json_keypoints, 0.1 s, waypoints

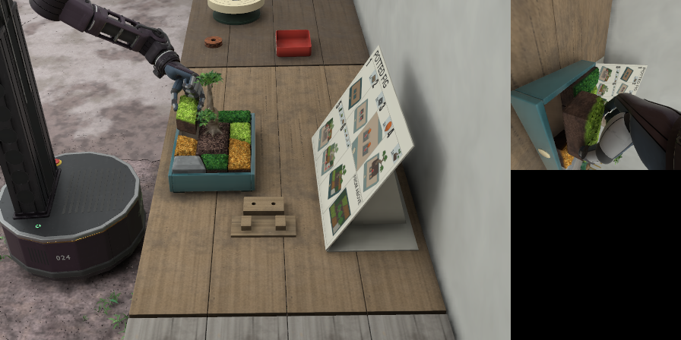R 492 -539 113, -7 -83 -56, 100 -8 0, 29, tips 12 10 104, 13 65 105, 5 38 53, -8 36 47, -19 35 42. Base. Camera 559 -1961 957, 5 80 -59, 100 -8 -2
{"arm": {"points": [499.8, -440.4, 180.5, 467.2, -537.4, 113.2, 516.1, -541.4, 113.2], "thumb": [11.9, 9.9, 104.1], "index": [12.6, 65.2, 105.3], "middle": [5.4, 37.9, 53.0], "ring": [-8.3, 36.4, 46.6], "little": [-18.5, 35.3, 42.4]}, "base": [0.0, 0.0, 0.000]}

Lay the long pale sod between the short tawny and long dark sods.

{"arm": {"points": [499.6, -441.5, 175.4, 474.9, -539.7, 108.7, 509.3, -542.3, 108.7], "thumb": [11.7, 25.7, 101.7], "index": [14.6, 50.4, 102.5], "ring": [-8.3, 36.6, 46.4], "little": [-17.8, 34.0, 44.0]}, "base": [-0.1, 0.1, 0.000]}
